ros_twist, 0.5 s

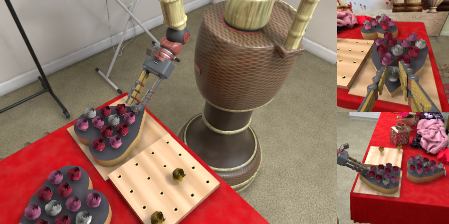R 484 142 89, 68 48 -55, 57 -82 -1, 30. Camera 561 750 747, -19 -62 -76, -96 29 0

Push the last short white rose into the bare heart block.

twist: {linear: {x: 0.002, y: 0.000, z: 0.004}, angular: {x: 0.00, y: 0.01, z: 0.00}}
gripper: {position: 0.046}
